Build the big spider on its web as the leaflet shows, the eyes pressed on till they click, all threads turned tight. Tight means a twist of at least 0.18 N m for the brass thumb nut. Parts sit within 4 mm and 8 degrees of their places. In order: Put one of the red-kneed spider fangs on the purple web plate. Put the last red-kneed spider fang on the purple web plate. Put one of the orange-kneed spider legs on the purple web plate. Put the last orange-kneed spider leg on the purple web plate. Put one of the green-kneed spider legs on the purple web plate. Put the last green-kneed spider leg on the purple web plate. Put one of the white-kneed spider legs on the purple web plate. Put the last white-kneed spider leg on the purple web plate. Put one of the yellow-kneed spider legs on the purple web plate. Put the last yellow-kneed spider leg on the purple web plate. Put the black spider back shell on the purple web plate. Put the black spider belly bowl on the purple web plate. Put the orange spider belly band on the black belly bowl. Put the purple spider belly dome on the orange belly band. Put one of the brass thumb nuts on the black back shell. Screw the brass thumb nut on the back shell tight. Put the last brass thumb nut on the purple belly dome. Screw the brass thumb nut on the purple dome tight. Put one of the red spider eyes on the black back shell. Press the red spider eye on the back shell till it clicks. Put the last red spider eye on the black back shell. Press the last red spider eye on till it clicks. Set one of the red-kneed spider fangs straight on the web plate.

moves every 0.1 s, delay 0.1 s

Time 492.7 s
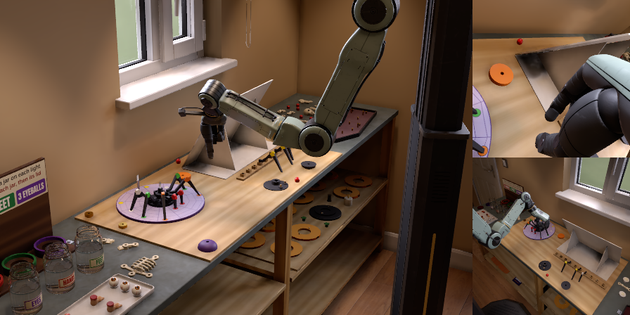C522 R484705779505600497507503600008t519537648i521576650m508552589r487548580e558673718

R550502542499515497500
R549503543499514497500
R548504545500513498500
R546505546500512498500
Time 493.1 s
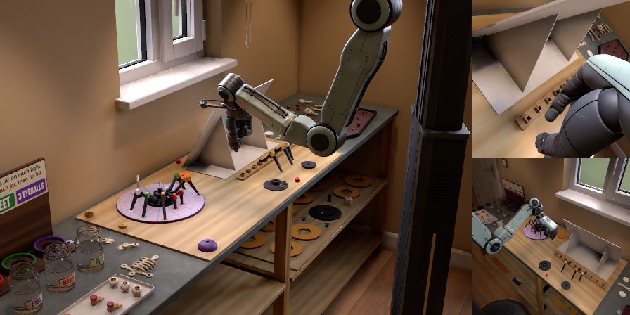C522 R503706795506600494525504597008t519537648i521576650m508552589r487548580e564674722

R546505547500512497500
R544506548501511497500
R542507549501510498500
R541508551501509498500
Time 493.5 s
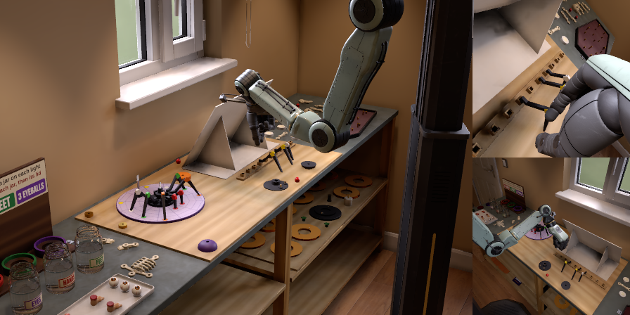C522 R522709815508599492541504591008t519537648i521576650m508552589r487548580e567673730

R539508552501508498500
R537508553502506498500
R534509553502505498500
R529510549501505498500
